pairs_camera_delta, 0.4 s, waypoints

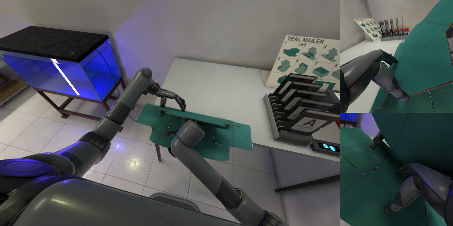R 77 85 662, 2 55 83, 16 -83 54, 96, tips 17 -10 122, 29 106 123, 6 107 125, -18 107 121. L 17 -9 683, 24 89 40, -96 26 0, 96, tips 16 13 122, 28 -99 125, 6 -107 125, -18 -107 121. Base. Camera 1369, 0 -61 -79

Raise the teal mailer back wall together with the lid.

R: position x=+1 y=+14 z=+12 rotation rx=-4.0 ry=-0.4 rz=+0.2 grip=-11 thumb thumb_x=+1 thumb_y=+2 thumb_z=+1 index index_x=+0 index_y=+0 index_z=+0 middle middle_x=+0 middle_y=-28 middle_z=+1 ring ring_x=+0 ring_y=+0 ring_z=+0 | L: position x=-18 y=-62 z=+14 rotation rx=-8.8 ry=-8.0 rz=-3.8 grip=-7 thumb thumb_x=+1 thumb_y=-3 thumb_z=+1 index index_x=-1 index_y=+12 index_z=+2 middle middle_x=+0 middle_y=+3 middle_z=+0 ring ring_x=+0 ring_y=+3 ring_z=+0 | base forward=+0 left=+0 turn_left=-0.1
